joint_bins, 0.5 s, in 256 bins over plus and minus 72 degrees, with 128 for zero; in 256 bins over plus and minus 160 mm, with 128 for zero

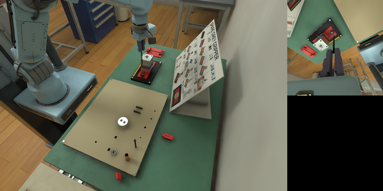R joints 8 32 60 101 -52 77 -116, 456 261 191, 0 0 -100, -40 -92 0, 7. Torso joints 522. Base. Camera 712 -303 602, -26 58 -77, 92 38 -2

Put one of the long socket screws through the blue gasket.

113 135 131 121 120 135 104 1 128 128 128 128
